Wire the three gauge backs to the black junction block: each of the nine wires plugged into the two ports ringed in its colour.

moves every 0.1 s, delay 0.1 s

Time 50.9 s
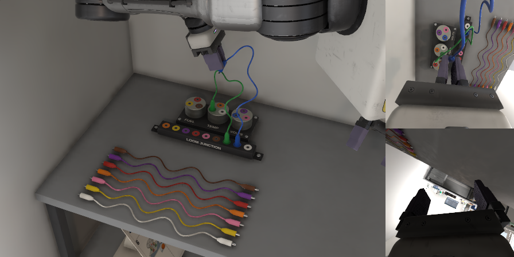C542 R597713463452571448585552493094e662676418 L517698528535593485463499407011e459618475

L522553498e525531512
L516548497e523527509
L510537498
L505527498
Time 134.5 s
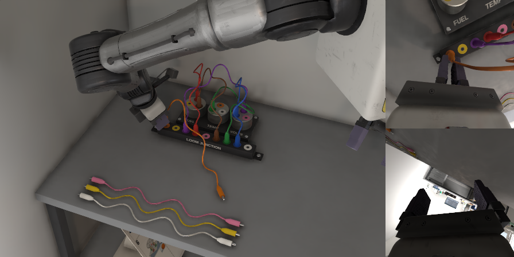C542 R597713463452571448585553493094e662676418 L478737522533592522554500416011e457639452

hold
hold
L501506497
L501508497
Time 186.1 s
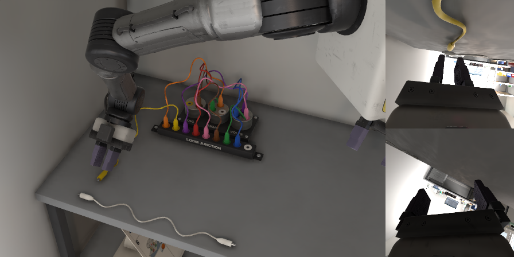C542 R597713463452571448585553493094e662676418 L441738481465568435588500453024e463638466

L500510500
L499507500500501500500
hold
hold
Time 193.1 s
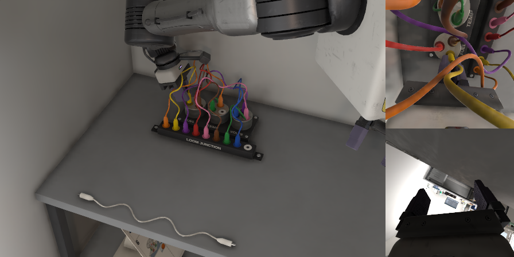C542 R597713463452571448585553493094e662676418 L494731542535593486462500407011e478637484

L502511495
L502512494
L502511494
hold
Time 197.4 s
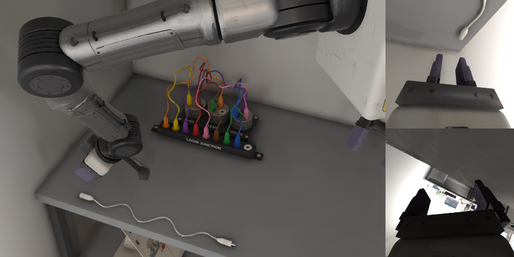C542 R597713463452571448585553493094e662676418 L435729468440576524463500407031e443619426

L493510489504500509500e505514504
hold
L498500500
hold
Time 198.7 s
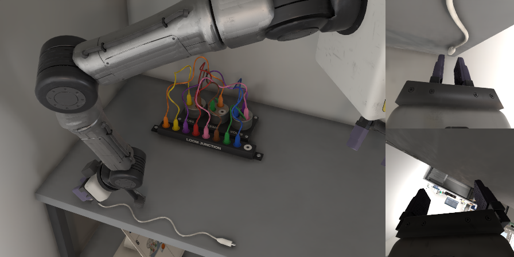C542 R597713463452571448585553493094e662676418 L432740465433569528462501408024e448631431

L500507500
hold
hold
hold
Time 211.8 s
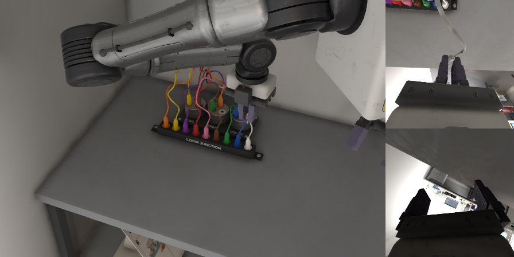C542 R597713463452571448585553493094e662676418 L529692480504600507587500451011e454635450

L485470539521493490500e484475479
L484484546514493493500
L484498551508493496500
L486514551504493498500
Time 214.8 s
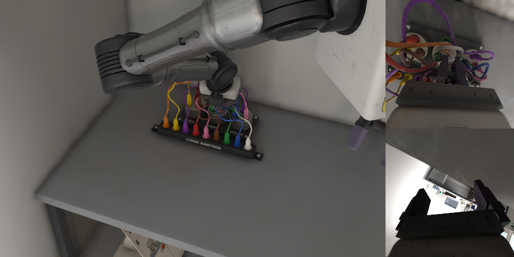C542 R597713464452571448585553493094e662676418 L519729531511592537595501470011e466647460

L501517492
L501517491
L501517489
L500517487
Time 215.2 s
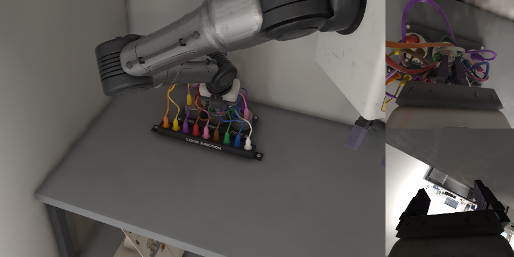C542 R597713464452571448585553493094e662676418 L518730531511592538595501470011e467648460

L499517485
L499517483
L498517482
L499517485
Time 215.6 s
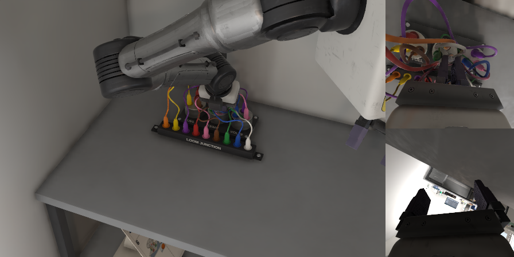C542 R597713464452571449585553493094e662676418 L518731529511592538595501470012e466648458

L500512491
L501512492
hold
hold
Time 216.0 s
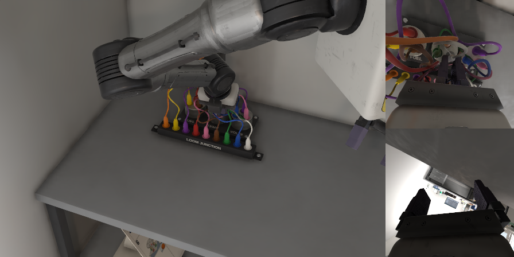C542 R597713464452571448585553493094e662676418 L518731528512592537595500470011e466648458

L500515491e503501503
L500518489
L499520488
L499520486
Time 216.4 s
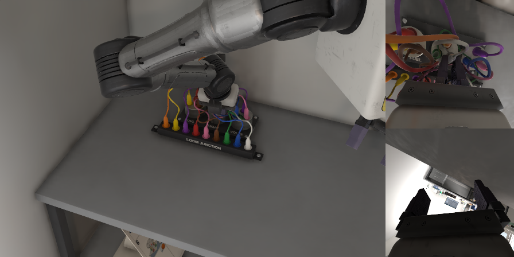C542 R597713464452571449585553493094e662676418 L518732529512592538595500470012e466648458

L499518486
hold
hold
L499511487
L499506487
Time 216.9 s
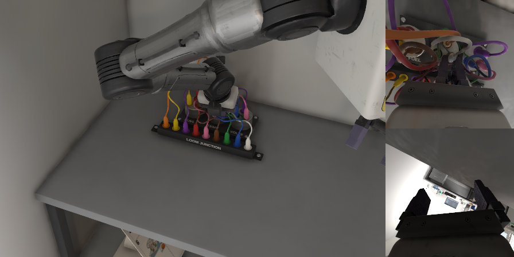C542 R597713464452571449585553493094e662676418 L518733528512591538595500470011e466648458

L499497488
L500485490
L499470491
L497462487500501500500
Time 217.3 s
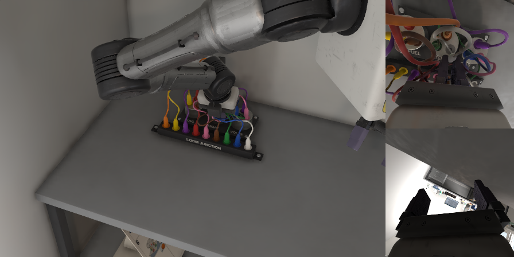C542 R597713463452571448585553493094e662676418 L518731525511593535595500470011e464647457

L496459479
L496457474500501500500e477475481
L497459468499502500500
L497462465498502500500
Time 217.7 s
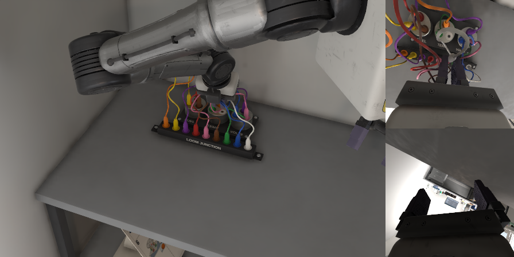C542 R597713463452571448585553493094e662676418 L516714517511593535595500469011e455638450

L498467460494501502500
L499471457489501504500
L501479454483501505500
L501487451479501507500
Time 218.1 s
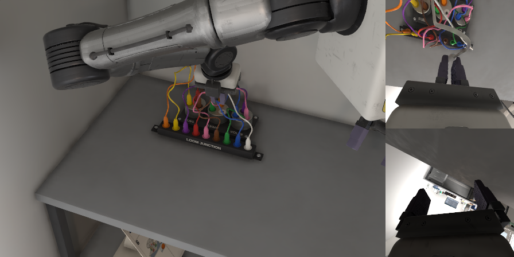C542 R597713463452571448585553493094e662676418 L515699500509596527595500467011e448629441

L502497450478501508500e499497504
L502506451478502508500e503503507
L503517454477502508500e506511509
L503527457477501508500
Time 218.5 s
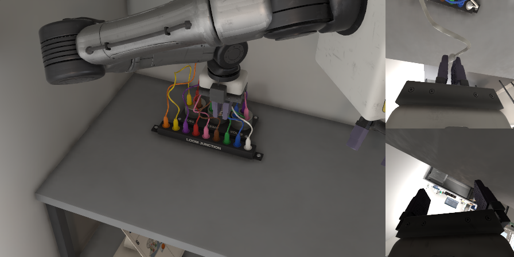C542 R597713463452571448585553493094e662676418 L515696480499600498594500466011e448627442

L504535464478501508500
L503541471478501508500
L503545478478501508500
L502548484479501508500
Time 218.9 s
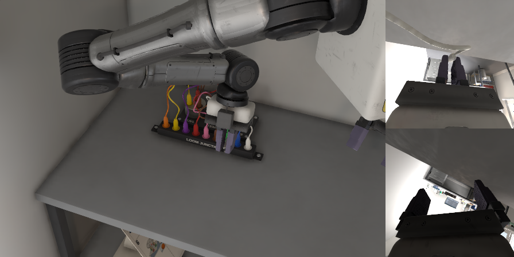C542 R597713463452571448585553493094e662676418 L516710464487593466593500464011e454637447

L502549489479501508500
L501549493480501508500
L501543496484501506500e534527520
L501536498488501505500
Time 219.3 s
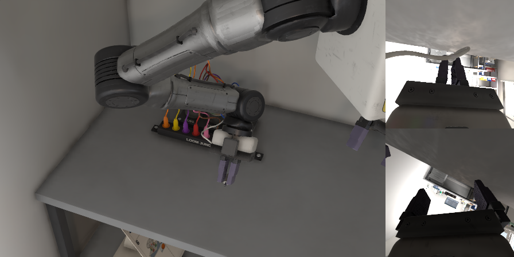C542 R597713463452571448585552493094e662676418 L517730459476576439593500463011e467651455

L500525500494501503500
L500517500498500501500
L499510500
L499506501
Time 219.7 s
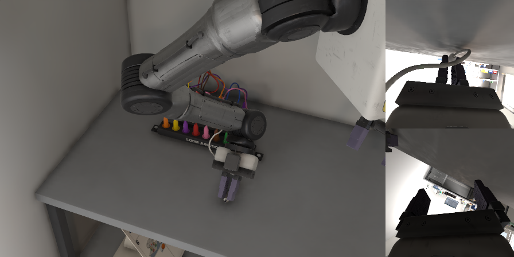C542 R597713463452571448585552493094e662676418 L517742458472567431593500462011e476658459

hold
hold
L500503502
hold
L500500501500500500500
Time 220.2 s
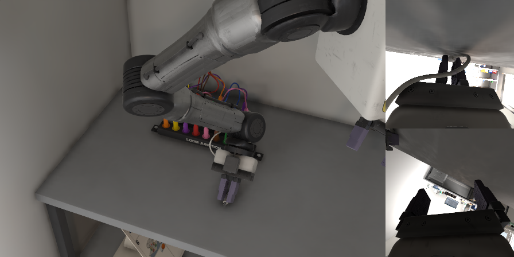C542 R597713463452571448585553493094e662676418 L517743458472567431593499462011e477658459

hold
hold
L500500500
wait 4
L500500500500500500513
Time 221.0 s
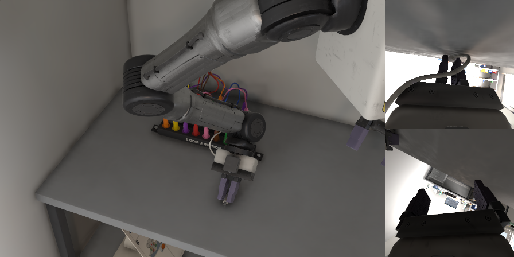C542 R597713463452571448585553493094e662676418 L517743458472567431593499462011e477658459

hold
hold
hold
hold
hold
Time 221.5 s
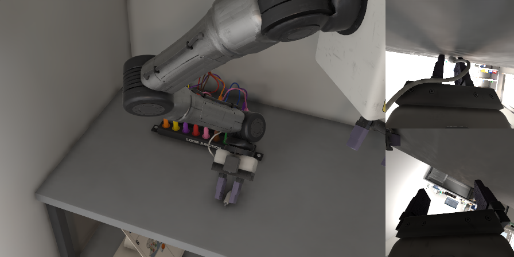C542 R597713463452571448585553493094e662676418 L517743458472567431593499462024e477658459

hold
L500499500500500500507
L500497500
L500491500501500500500
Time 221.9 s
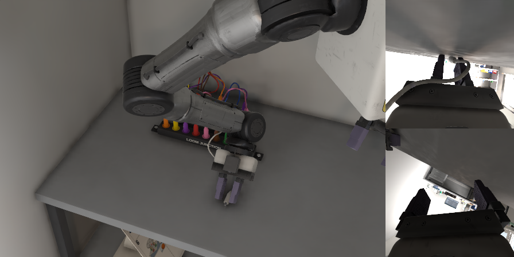C542 R597713463452571448585553493094e662676418 L517743458472567431593499462024e477658459

L501486500
L502483500
L502484500
L502488499
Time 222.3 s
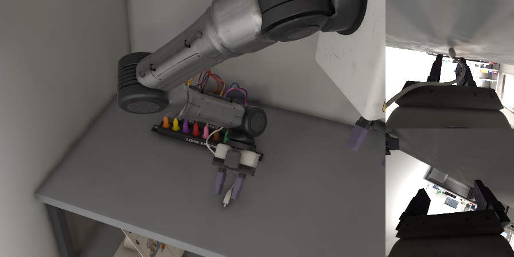C542 R597713463452571448585553493094e662676418 L518738458472568432593500462031e474656459

L501493499
hold
hold
hold
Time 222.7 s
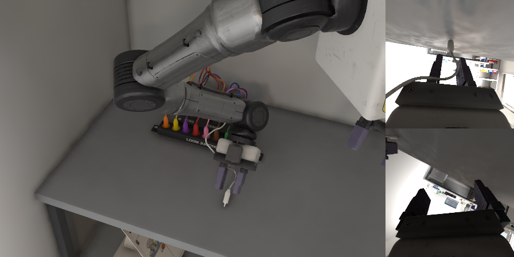C542 R597713463452571448585553493094e662676418 L518734458472568432593500462031e473655458

L500499500
L500497501
L500497502
L500497502
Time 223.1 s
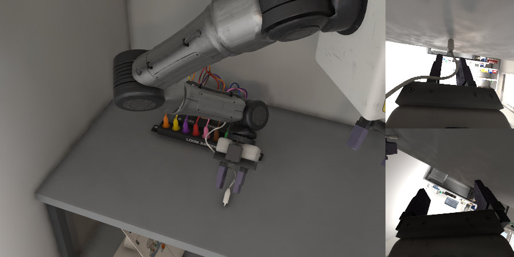C542 R597713463452571448585553493094e662676418 L518734458472568432593500462031e473655458

hold
hold
hold
L499499500504500499500
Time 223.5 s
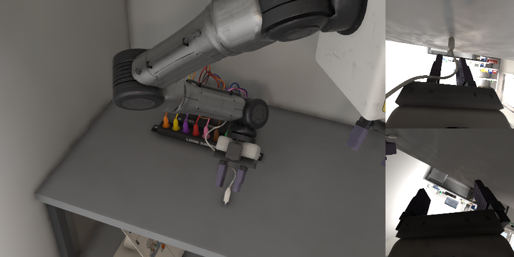C542 R597713463452571448585553493094e662676418 L518733459472568432593500462031e472654459

L499498500508500498500
L499495499513499495500
L500494499518498493500
L498494497522498492500
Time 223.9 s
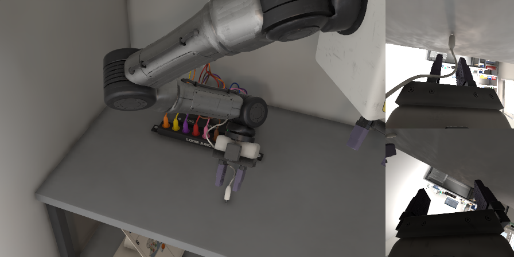C542 R597713463452571448585553493094e662676418 L518732459477578442593500463031e469652456

L498496496524498491500
L498498496523498491500
L498501496521498492500
L499503498516499494500
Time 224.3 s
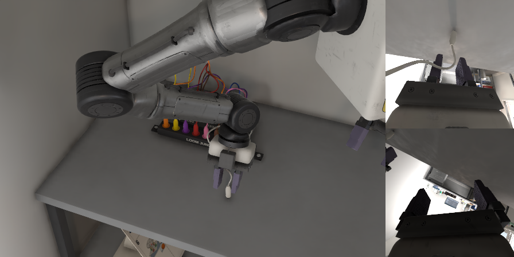C542 R597713463452571448585553493094e662676418 L517730457489595470594500466031e459646444

L500504499510499496500
L500502500505499498500
hold
hold
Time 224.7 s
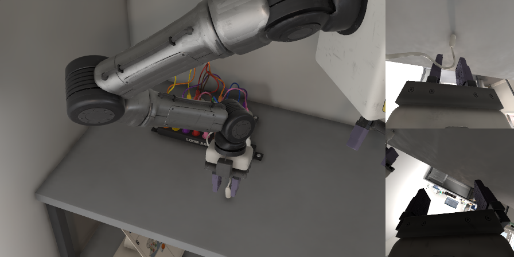C542 R597713463452571448585553493094e662676418 L517731457494598483594500467031e455644437

hold
L500501501499503501493
L500501501498507502500e503501510
L501501502497511503500
L501502503496515504500
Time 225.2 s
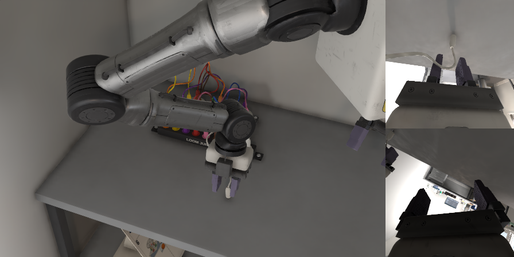C542 R597713463452571448585553493094e662676418 L517731457492598482593501463027e456644438

L501502504496517505500
L502502504495518505500
L501502504495519505500
L501502504495519505500
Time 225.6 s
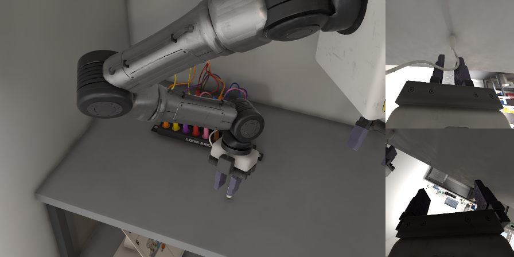C542 R597713463452571448585553493094e662676418 L517732458481596479582503442024e459646445

L501501504495518505500
L502501505495518506500e512505522
L501502504495518506500e512504521
L501502505496519505500e512504519
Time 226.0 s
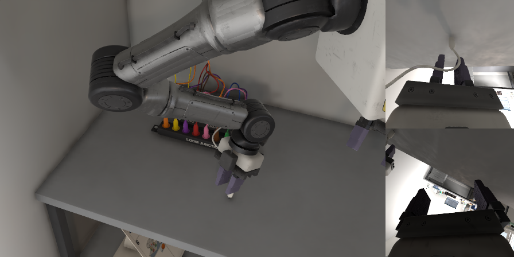C542 R597713463452571448585553493094e662676418 L518733460468593479562504422024e464649453

L501502504495519505500
L501502505495518505500
L501503504496515504500
L499505502497512503500
